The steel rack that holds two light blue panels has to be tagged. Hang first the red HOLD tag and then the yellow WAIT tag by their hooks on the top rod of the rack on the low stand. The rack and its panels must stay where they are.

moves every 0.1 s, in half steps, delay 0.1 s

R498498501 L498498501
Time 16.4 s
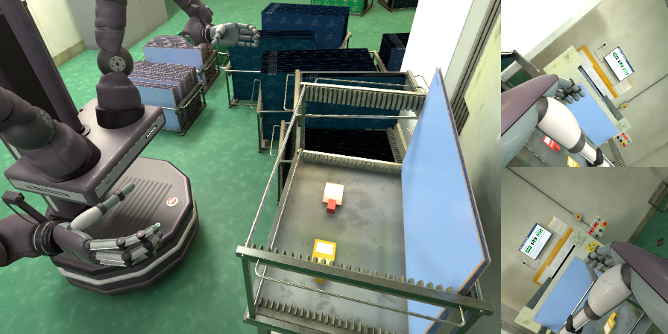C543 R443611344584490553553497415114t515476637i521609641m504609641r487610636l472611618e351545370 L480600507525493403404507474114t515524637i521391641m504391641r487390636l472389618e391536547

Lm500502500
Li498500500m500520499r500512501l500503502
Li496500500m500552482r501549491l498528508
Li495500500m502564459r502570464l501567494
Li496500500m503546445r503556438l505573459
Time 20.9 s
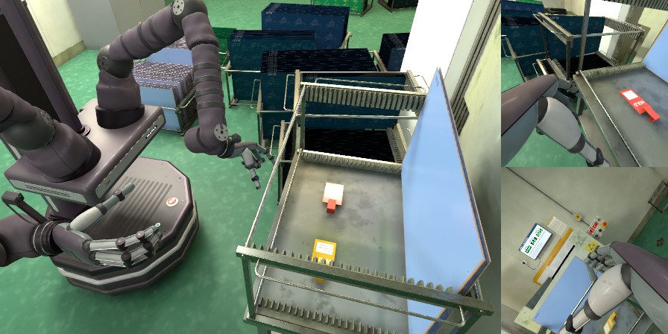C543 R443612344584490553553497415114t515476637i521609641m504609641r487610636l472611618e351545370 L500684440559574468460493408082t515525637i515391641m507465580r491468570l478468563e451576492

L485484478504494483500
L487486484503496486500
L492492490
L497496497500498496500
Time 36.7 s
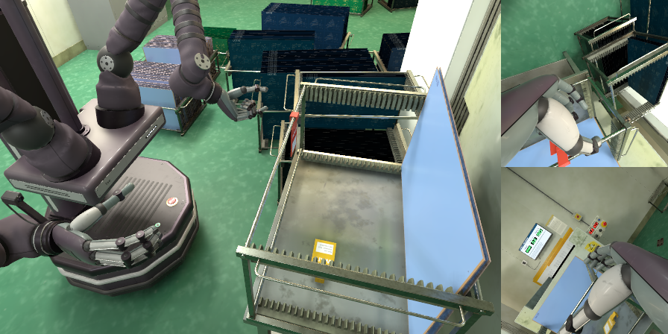C543 R443611344584490553553497415114t515476637i521609641m504609641r487610636l472611618e351545370 L500636474599501514502401490034t515493640i516423641m507465579r491468570l478469563e433550526

hold
L499500503
hold
hold
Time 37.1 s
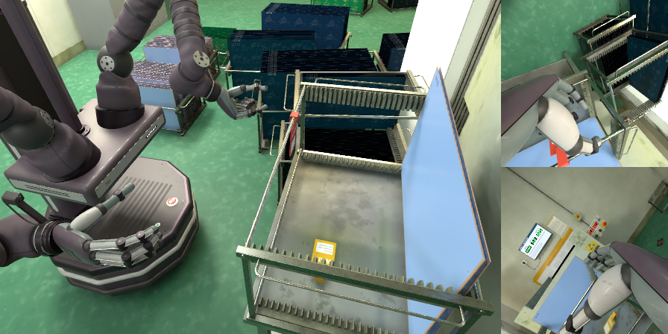C543 R443612344584490553553497415114t515476637i521609641m504609641r487610636l472611618e351545370 L500636474599501513502401490034t515493640i516423641m507465579r491468570l478469563e433550526

hold
Ri499500500m500485499r500494501l500499500
Ri496500500m500457489r500467497l499481507
Ri495500500m501438463r502431470l500443501
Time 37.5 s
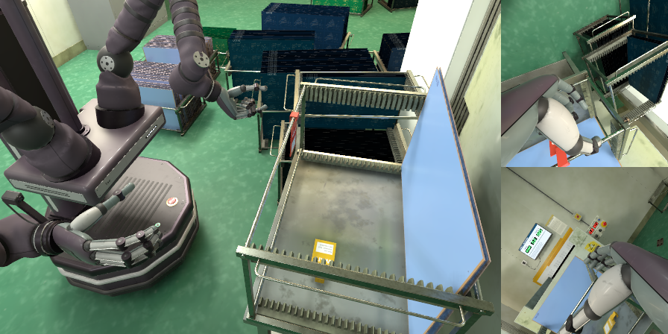C543 R443612344584490553553497415114t515476637i521609641m504605640r487608636l472610618e351545370 L500636474599501513502401490034t515493640i516423641m507465579r491468570l478469563e433550526

Ri496500500m502448450r504435442l504424470
Rm502474461r502466445l507448441
Ri499500500m501493482r501493469l504484452
Rm501498491r501500489l502501479
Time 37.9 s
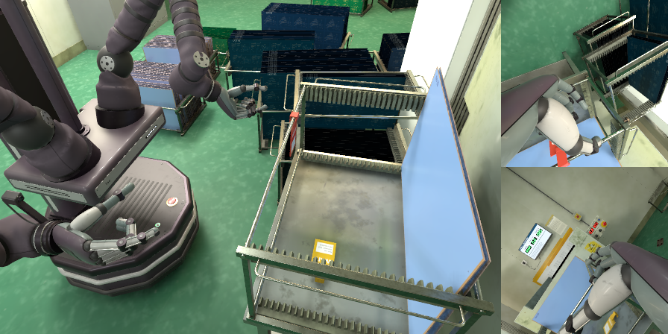C543 R443612344584490553553497415082t515475637i515609641m506536588r491532577l477529576e351545370 L500636474599501513502401490034t515493640i516423641m507465579r491468570l478469563e433550526

Rm500499494l501501494
Rl501501495
R504506505501498504500
R512522515506496510500
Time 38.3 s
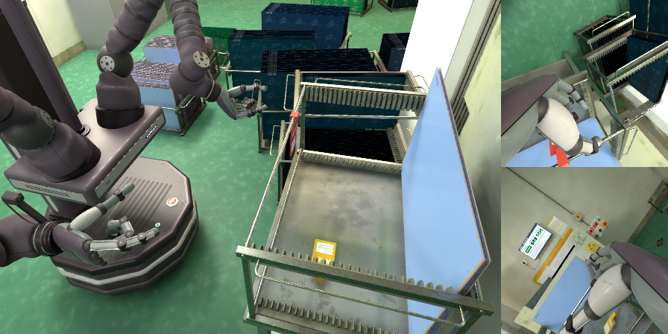C543 R443612344584490553553497415082t515475637i515609641m506535580r492532570l478531563e351545370 L500636474599501513502401490034t515493640i516423641m507465579r491468570l478469563e433550526

R523546525512492519500
R533572541520488529500
R541598555524484540500e524520478
R545618566526482550500e527524475
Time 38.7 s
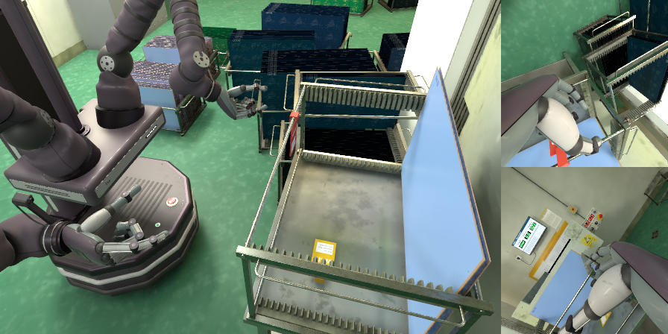C543 R446618347583494556556506417082t515475637i515609641m506535580r492532570l478532562e353546369 L500636474599501513502401490034t515493640i516423641m507465579r491468570l478469563e433550526

R544636580525482559500e532528472
R538648586523482564500e538530470
R528654594520482567500e542532471
R519656593514484570500e545534472
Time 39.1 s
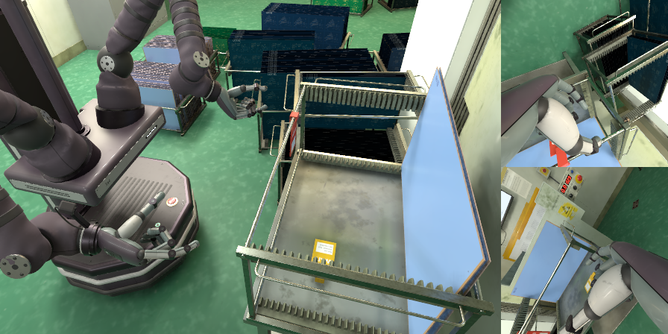C543 R454642360575510565557538428082t515475637i515609641m506535580r492532570l478532562e359551363 L500636474599501513502401490034t515493640i516423641m507465579r491468570l478469563e433550526

R510650586505486569500e546534474
R504640576498490565500e547534477
R499626565491494559500e546534480
R497610553486496553500e545532483
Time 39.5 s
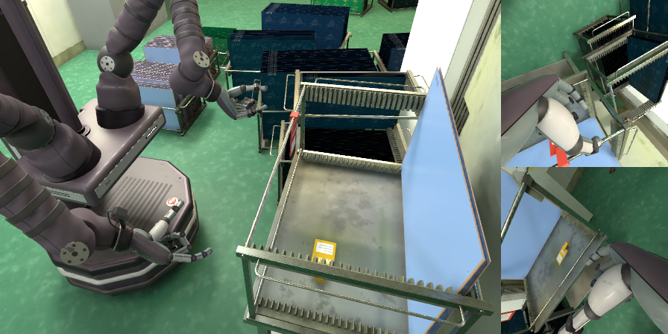C543 R455667374563532571545560434082t515475637i515609641m506535580r492532570l478532562e366557358 L500636474599501513502401490034t515493640i516423641m507465579r491468570l478469563e433550526

R496592540483498543500e542530486
R499574530481500535500e538528487
R502558521482500526500e533524491
R501542514486502520500
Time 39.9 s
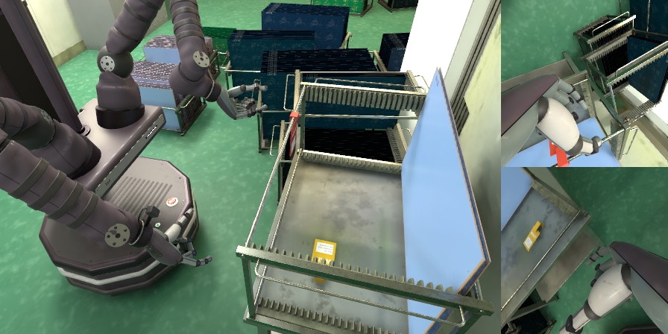C543 R454682380553549569532564430082t515475637i515609641m506535580r492532570l478532562e371561356 L500636474599501513502401490034t515493640i516423641m507465579r491468570l478469563e433550526

R501528508488502513500
Re512508498
hold
R501500502
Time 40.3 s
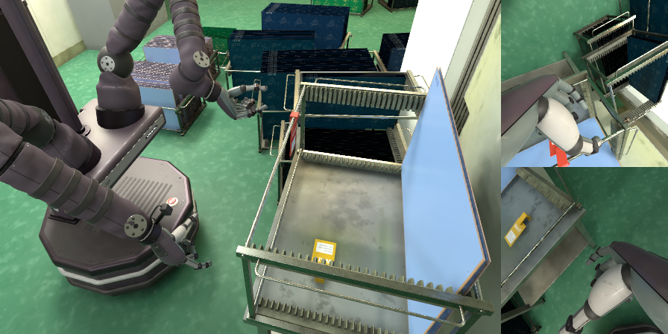C543 R454688381549558565525562426082t515475637i515609641m506535580r492532570l478532562e374564355 L500636474599501513502401490034t515493640i516423641m507465579r491468570l478469563e433550526

hold
hold
hold
hold
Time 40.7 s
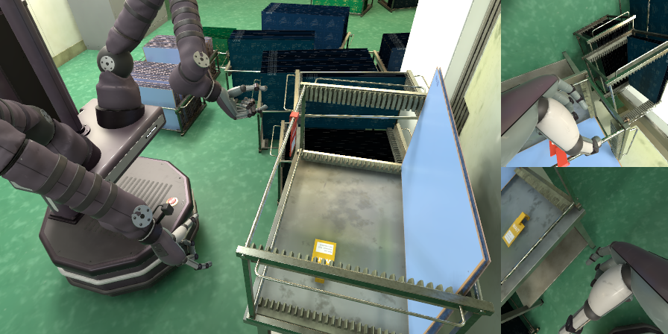C543 R455688381549559565525561425082t515475637i515609641m506535580r492532570l478532562e374564355 L500636474599501513502401490034t515493640i516423641m507465579r491468570l478469563e433550526

R499500503498500501500e503500501
R501506502497500503500e506504500
R501514504494500507500e512510498
R506522504488502509500e519516495
R508528505483504511500e525522492
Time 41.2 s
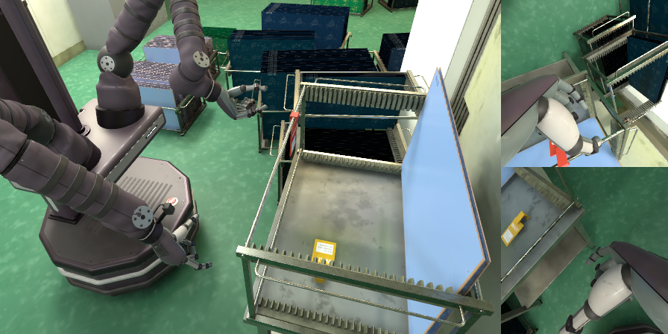C543 R455690381547561563524560424082t515475637i515609641m506535580r492532570l478532562e376565355 L500636474599501513502401490034t515493640i516423641m507465579r491468570l478469563e433550526

R517530504476506511500e529526491
R522528500470510512500e533532491
R532524498466512507500e539538491
R539514496462514502500e542542492
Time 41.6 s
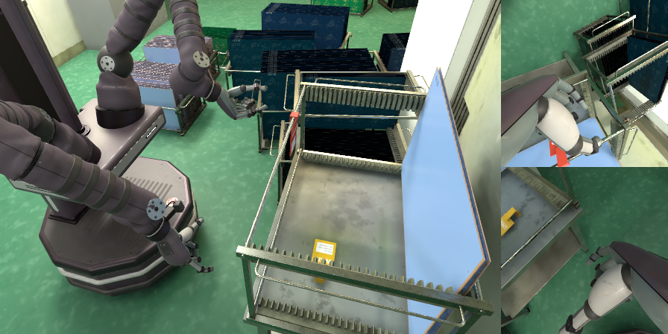C543 R457695381545570556519554418082t515475637i515609641m506535580r492532570l478532562e379568354 L500636474599501513502401490034t515493640i516423641m507465579r491468570l478469563e433550526

R550502496460516496500e545546493
R558488495460520490500e545548495
R562474495459522484500e546548497
R563462497462524478500e547548499
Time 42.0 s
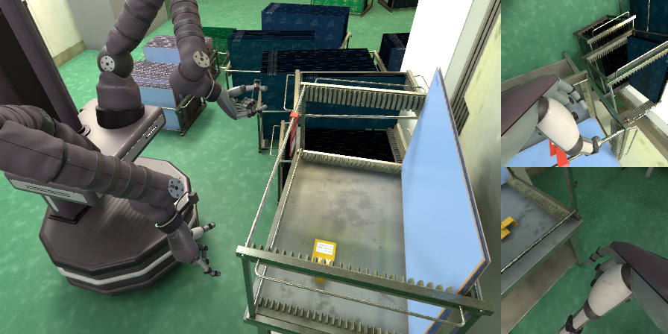C543 R464697379549579537512536407082t515475637i515609641m506535580r492532570l478532562e386575353 L500636474599501513502401490034t515493640i516423641m507465579r491468570l478469563e433550526

R562452499466526473500e542546499
R558444501469526471500e542544503
R550442502475524469500e536540503
R540444504478520472500e529534504
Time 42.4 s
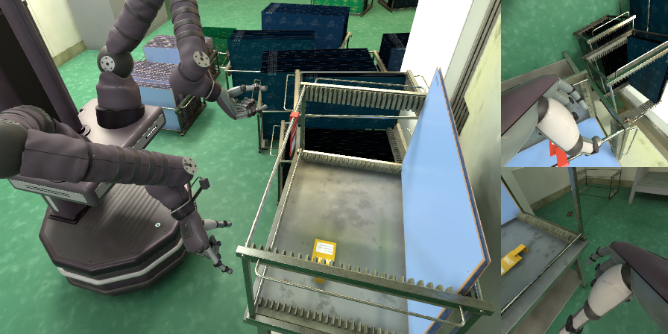C543 R475689377563576512501514401082t515475637i515609641m506535580r492532570l478532562e393583353 L500636475599501513502401490034t515493640i516423641m507465579r491468570l478469563e433550526

R532452505484518476500e524530501
R521462505488514481500e518524502
R513474501
hold
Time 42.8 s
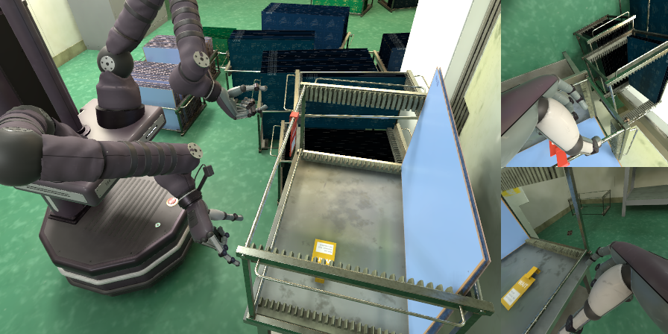C543 R481682377572569500493507400082t515475637i515609641m506535580r492532570l478532562e396586353 L500636475599501513502401490034t515493640i516423641m507465579r491468570l478469563e433550526

hold
R500498500499500498500
hold
hold
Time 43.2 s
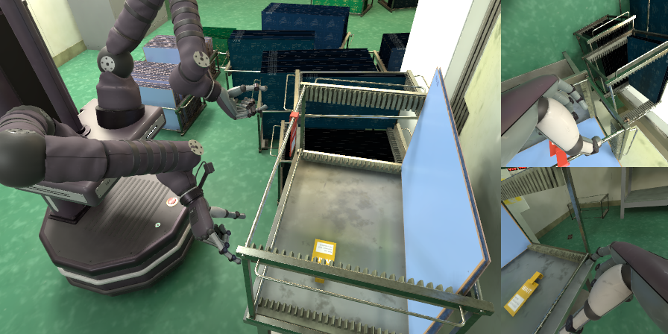C543 R482681377574567498492505400082t515475637i515609641m506535580r492532570l478532562e397587353 L500636475599501513502401490034t515493640i516423641m507465579r491468570l478469563e433550527

R517502495t500502501i500498500
R539508489t500511502i500488500
R568514482i500488500
R587518475t500514501i500488500e533540508
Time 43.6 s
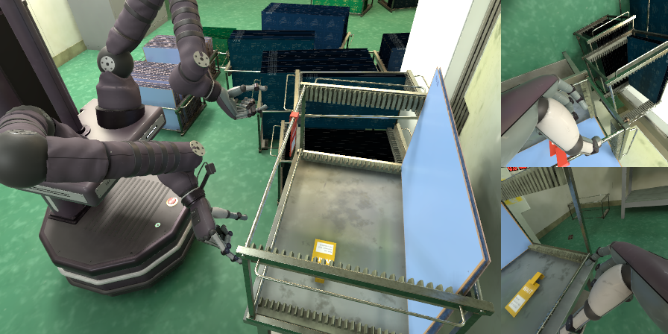C543 R485681376574567498492505400070t515483639i515601641m506535580r492532570l478532562e399589354 L500636475599501513502401490034t515493640i516423641m507465579r491468570l478469563e433550527

R609522471t500513500i500488500e542550514
R622526465t500512500i500488500e548560518
R629532463t500511500i500488500
R629536463t500504500i500499500
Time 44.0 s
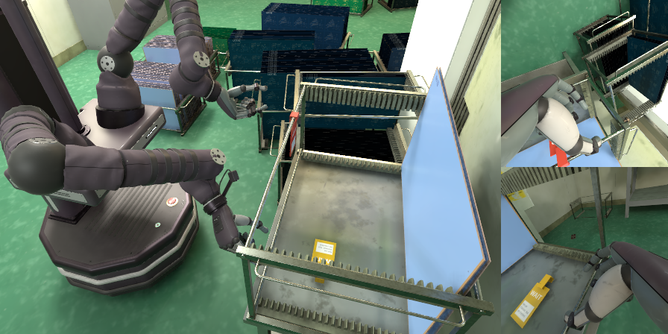C543 R499685372574567497492505400048t515498640i515587641m506535580r492532570l478532562e403595355 L500636475599501513502401490034t515493640i516423641m507465579r491468570l478469563e433550526

R621542464t500511500i500489499m500500498r500500498l500500499
R612546467t500502500i500495500m500500499r499500500l499500500
R596542471t500501500i500496500l500500501
R583536476m500500501r500500501l500500501e541562538
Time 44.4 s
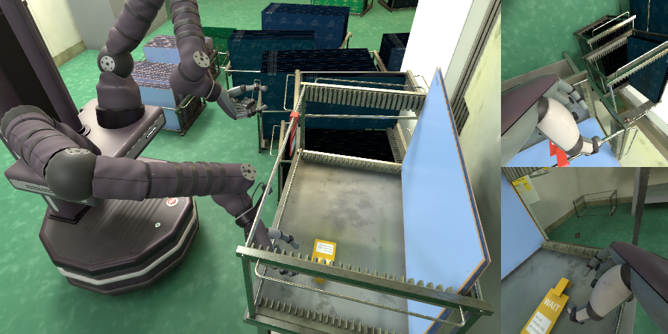C543 R521692365574567498492505400034t515507640i515577640m506535579r491532570l478532562e414608362 L500636475599501513502401490034t515493640i516423641m507465579r491468570l478469563e433550526

R566524481t500501500e531552531
R552516486t500509500i501488498m500500499r500500499l500500499
R533508491t501523497i502475493m500500496r500500496l500500497
Rt500498500i500503501m500500501r500499500l500499500
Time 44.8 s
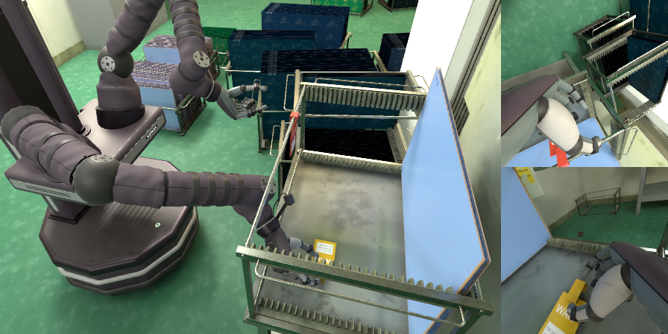C543 R531696362574567498492505400031t515509640i515574640m506535580r491532570l478532563e418613366 L500636475599501513502401490034t515493640i516423641m507465579r491468570l478469563e433550527

Ri499514503m500500502r500500502l500500501
Rt499487501r500500502
Ri499509501
Ri499506501
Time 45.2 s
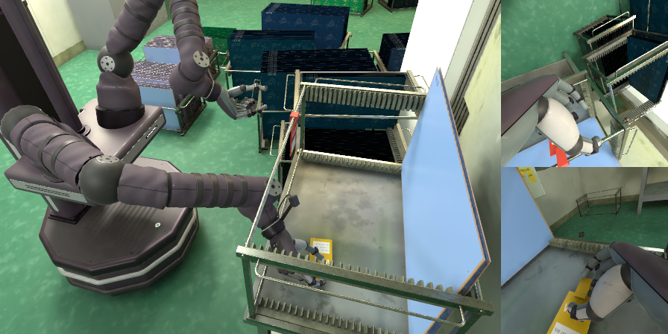C543 R533697362574567497492505400032t515508640i516574640m506535580r491532570l478532562e419615367 L500636475599501513502401490034t515493640i516423641m507465579r491468570l478469563e433550526

Ri500501500
R498496501i500498500
R498494501
R498494501
R498494501
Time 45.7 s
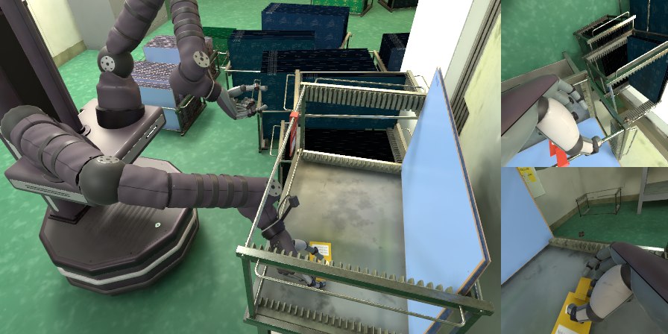C543 R533697362574567498492505400034t515507640i515577641m506535580r491532570l478532562e419615367 L500636475599501513502401490034t515493640i516423641m507465579r491468570l478469563e433550526

hold
hold
hold
R499492498500494500500
R498488494500488500500
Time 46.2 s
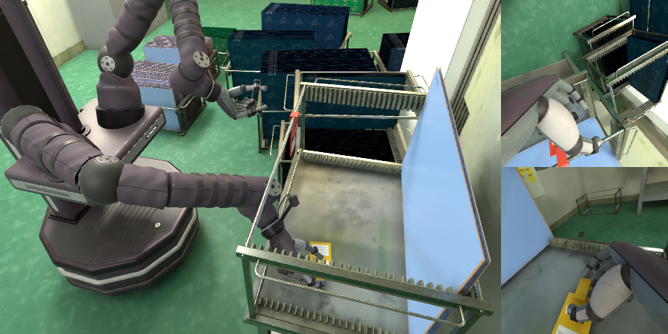C543 R533697362574567498492505400034t515507640i515577641m506535580r491532570l478532562e419614367 L500636475599501513502401490034t515493640i516423641m507465579r491468570l478469563e433550526

R496488489500484500500
R495494487500482500500
R495502487500482500500
R496506491500484500500
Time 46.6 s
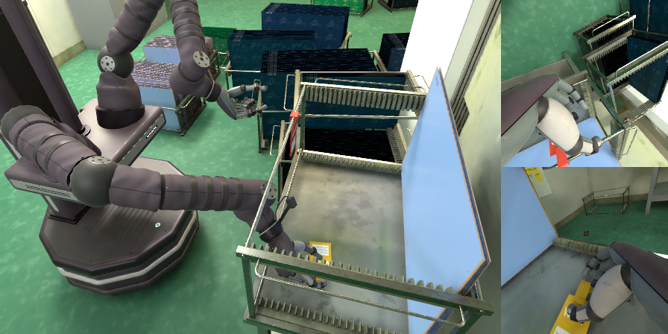C543 R533696361574567505501505400034t515507640i515577641m506535580r491532570l478532562e416613363 L500636475599501513502401490034t515493640i516423641m507465579r491468570l478469563e433550526

R498506494
hold
hold
hold
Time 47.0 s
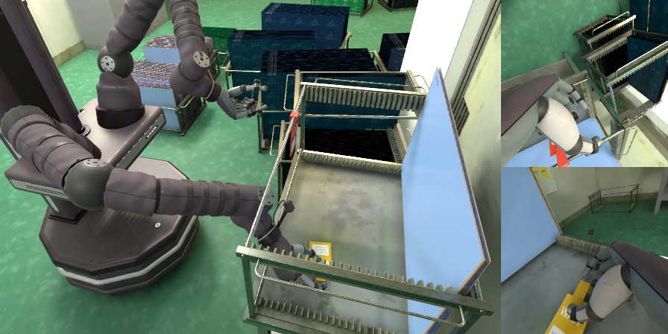C543 R533697360574567508506505400034t515507640i515577641m506535580r491532570l478532562e415613362 L500636475599501513502401490034t515493640i516423641m507465579r491468570l478469563e433550526

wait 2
R498500501
R498504501
R498506501
R500508500
R500510500
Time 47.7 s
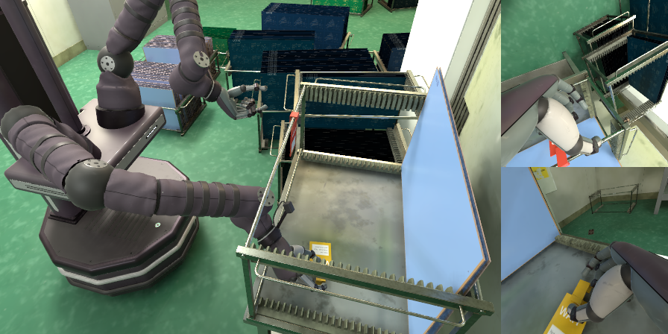C543 R532698360574567508506505400034t515507640i515577641m506535580r491532570l478532562e415613362 L500636475599501513502401490034t515493640i516423641m507465579r491468570l478469563e433550526

R500510500
R498510501
R498510501
R498510501
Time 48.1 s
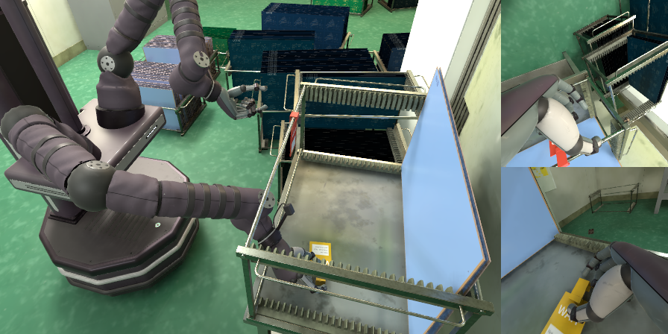C543 R532700360574567508506505400034t515507640i515577641m506535580r491532570l478532562e415615363 L500636475599501513502401490034t515493640i516423641m507465579r491468570l478469563e433550526

R500510500
hold
hold
R498498501
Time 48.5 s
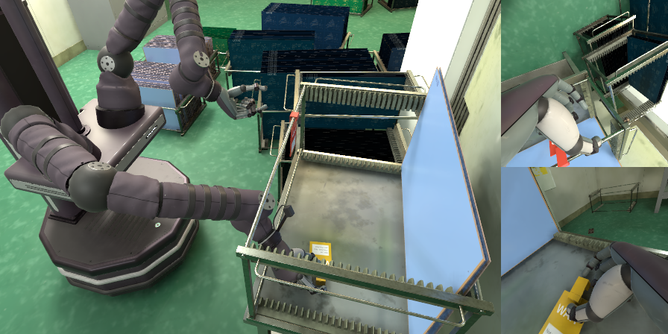C543 R533701360574567508506506400035t517506640i515577641m506535580r491532570l478532562e415615363 L500636475599501513502401490034t515493640i516423641m507465579r491468570l478469563e433550526

R498496501t498501500
hold
Rt497501500
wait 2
Rt499505500i500495500
hold
Ri500494500
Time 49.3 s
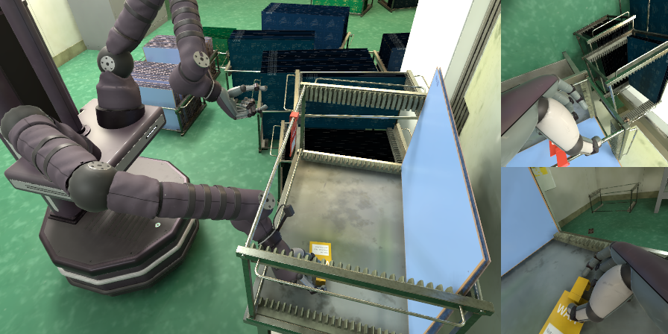C543 R533700360574567508506506400033t515508640i515576641m506535580r491532570l478532562e415615363 L500636475599501513502401490034t515493640i516423641m507465579r491468570l478469563e433550526

Rt499502500i500494500
Ri500499500
Rt499499500
Rt499502500i500495499m500500499
Rt500506499i501490498m500500496r500501497l500501497
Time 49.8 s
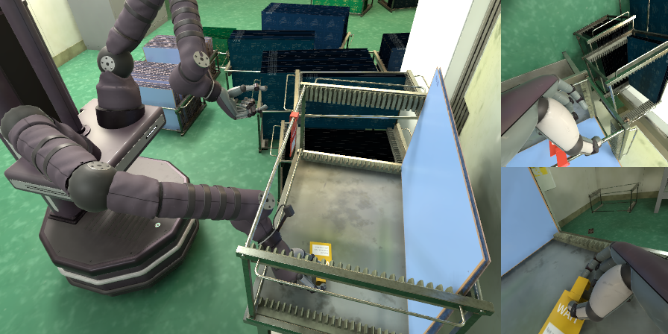C543 R532700360574567508506506400027t516510640i515570641m506535580r491532570l478532562e415615363 L500636475599501513502401490034t515493640i516423641m507465579r491468570l478469563e433550526

Rt499508499i501489497r500500496l500500497
Rt499509499i501490498m500500496r500500496l500500497
Rt499509499i501490498m501500496r500501496l500501497
Rm501500496r500501496l500501497
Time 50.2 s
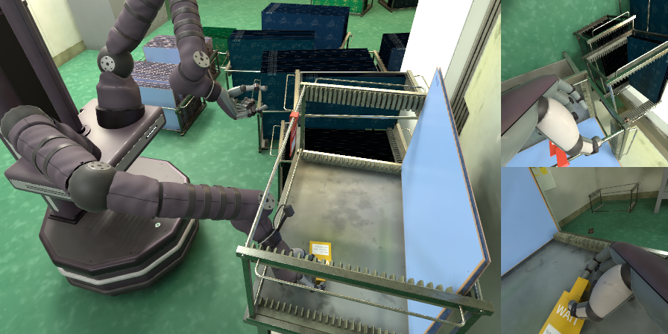C543 R532700360574567508506506400024t516512640i515567640m506535575r491533566l478532559e415615363 L500636475599501513502401490034t515493640i516423641m507465579r491468570l478469563e433550526

Rm500500496r500501497l500501497
Rm500500496r500501497l500501497
hold
Rm500501497r500501497l500501497
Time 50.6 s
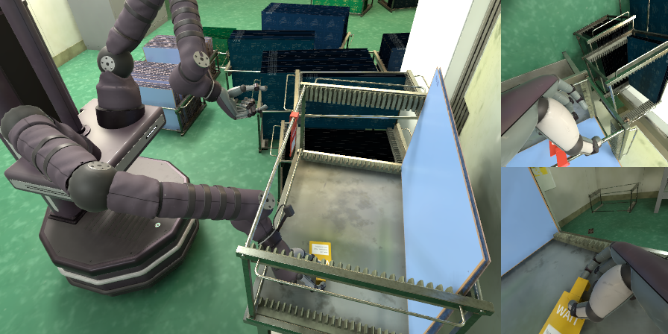C543 R532700360574567508506506400024t516512640i515567641m507535569r491534561l478534554e415615363 L500636475599501513502401490034t515493640i516423641m507465579r491468570l478469563e433550526

hold
R500500500m500501498r500501498l499501498
Rm500502498r500502499l499501499
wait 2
R491488504
R481476507
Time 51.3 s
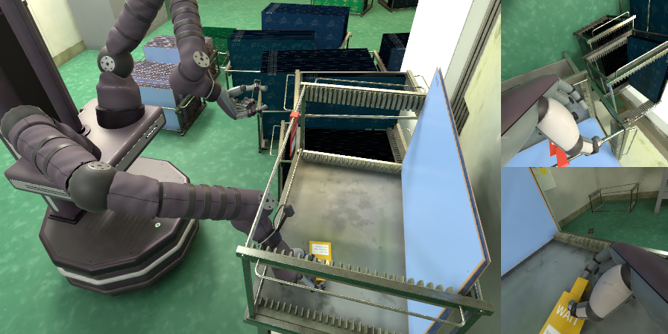C543 R533700360574567508506506400026t517512640i515567641m507538565r491537558l477536552e415615363 L500636475599501513502401490034t515493640i516423641m507465579r491468570l478469563e433550526

R459460512
R440448517t501506499i500494498
R411442526497498499500t501504500i500496499m500499502r500499501l500499502
R388438533497496497500t501505500i500495499m500499504r500498502e441422459
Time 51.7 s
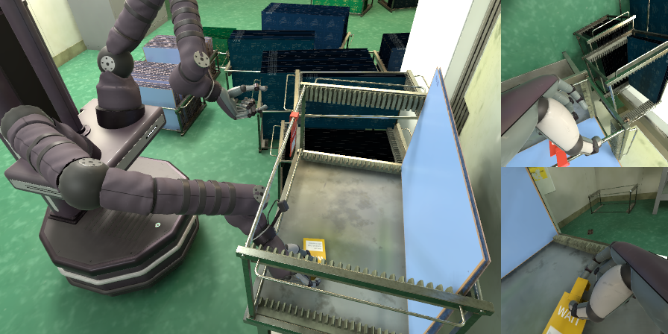C543 R528696361574567508506505400026t515512639i515567641m507538565r491537558l477536552e413610360 L500636475599501513502401490034t515493640i516423641m507465579r491468570l478469563e433550526

R371442537494494496500t501506500i501494499l500499502e432422458
R361450539489492494500t501507499i501493498m500500501e429426461
R356456543484488491500t501508499i501492497m500500499r500501499l500500499e435432470
R358456544478484487500t501509499i500491497m500500498l500501499e439436476
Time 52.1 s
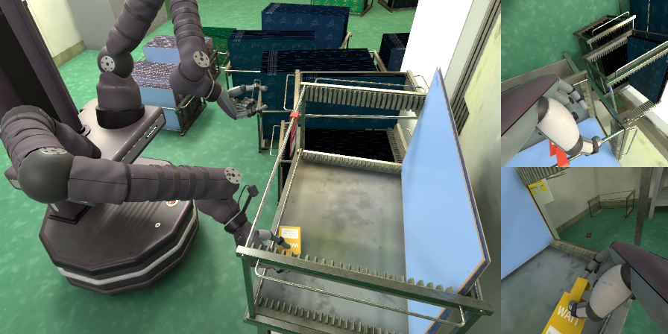C543 R507686367575566507509501400025t516512640i515567641m507537569r491535560l477534554e400595353 L500636475599501513502401490034t515493640i516423641m507465579r491468570l478469563e433550526

R379450543469476482500m500501498l500501499e451448485
R405442541460468475500m500501498r500500499l500501499
R435436538454462471500
R458434536449458468500
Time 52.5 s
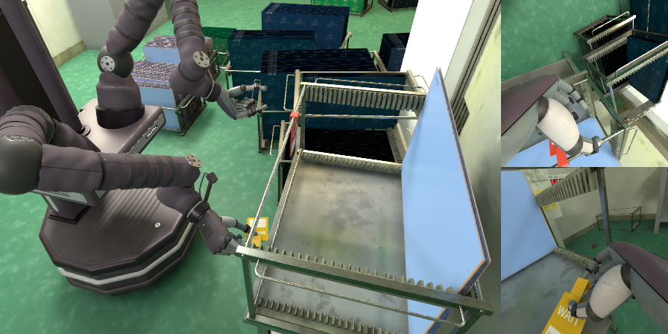C543 R489678374580560507521483404026t516512640i515567640m507538566r491536558l477536552e393587351 L500636475599501513502401490034t515493640i516423641m507465579r491468570l478469563e433550526

R474434534448456466500
R480434531446456467500
R482434531448458466500
R484432530448458466500
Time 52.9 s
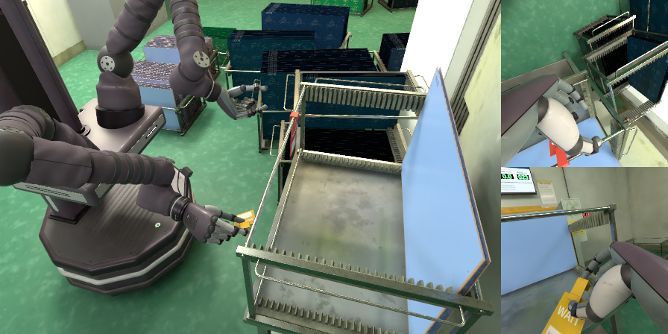C543 R485669378586550510535456417026t516512640i515567640m507538566r491536558l477536552e392584351 L500636475599501513502401490034t515493640i516423641m507465579r491468570l478469563e433550526

R487432528448458466500
R493428526446456465500
R502424527446456467500
R509420524448456466500
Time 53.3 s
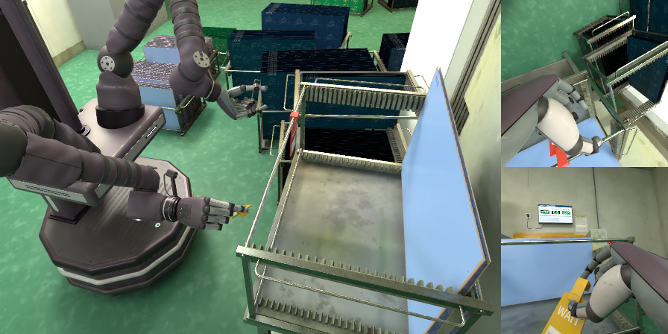C543 R483656384591537519541426447026t516512640i515567640m507538566r491536558l477536552e389578352 L500636475599501513502401490034t515493640i516423641m507465579r491468570l478469563e433550526

R518416525448458466500
R521416522448458466500
R525418520449460468500
R524424518452462471500
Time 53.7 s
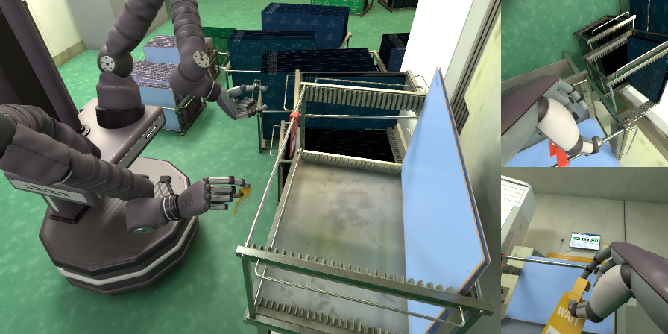C543 R485645388591529529537410476026t516512640i515567640m507538566r491536558l477536552e387574354 L500636475599501513502401490034t515493640i516423641m507465579r491468570l478469563e433550526

R527434513458466475500
R529448508466472479500
R534466500474478482500
R536480494480484486500
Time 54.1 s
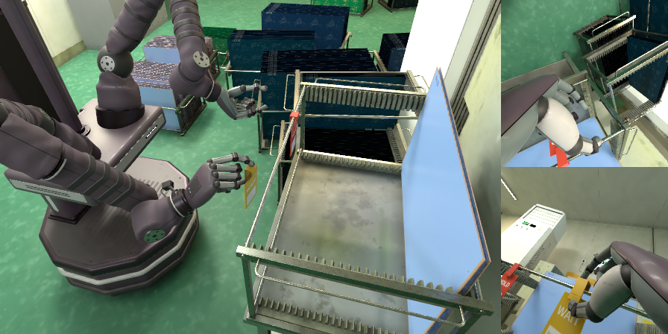C543 R490633390588525541524403507026t516512640i515567640m507538566r491536558l477536552e385570356 L500636475599501513502401490034t515493640i516423641m507465579r491468570l478469563e433550526

R528490494488490492500
hold
R504498500
hold
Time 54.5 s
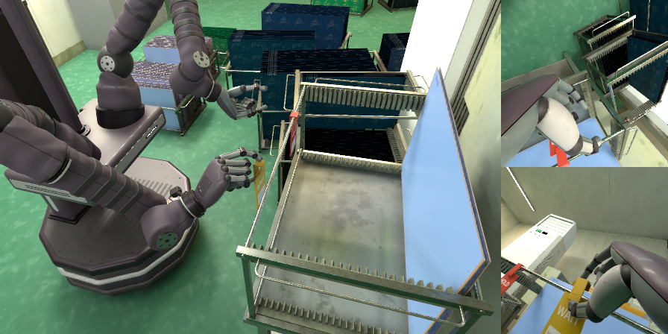C543 R494632390586524544519403515026t516512640i515567640m507538566r491536558l477536552e387571356 L500636474599501513502401490034t515493640i516423641m507465579r491468570l478469563e433550526

hold
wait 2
R504498499500498500500
R507500497501496502500
R511500496501494502500
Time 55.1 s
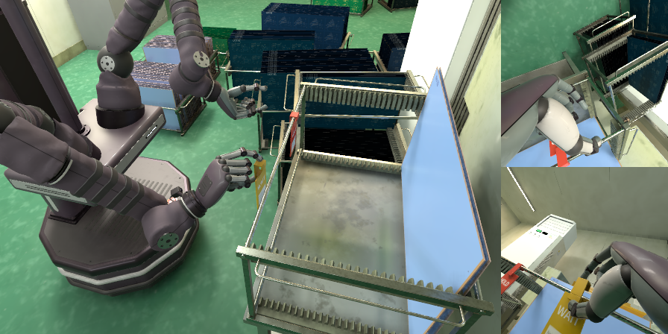C543 R495632390586524544519403515026t516512640i515567640m507538566r491536558l477536552e387571356 L500636475599501513502401490034t515493640i516423641m507465579r491468570l478469563e433550526

R512500498503494501500
R514498497503494501500
R514500497
R514500497503496501500
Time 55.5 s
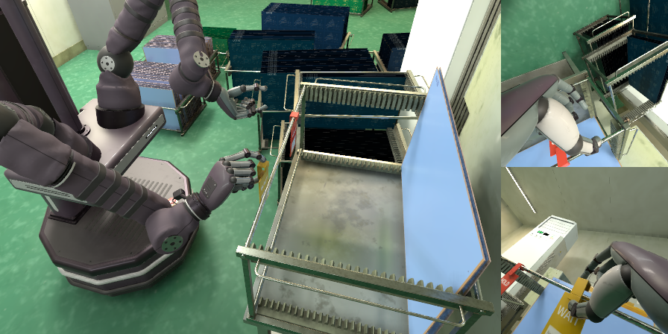C543 R497632389585524547520403514026t516512640i515567640m507538566r491536558l477536552e388573356 L500636474599501513502401490034t515493640i516423641m507465579r491468570l478469563e433550526

R512500498
R512498498
R512498498
R514496497
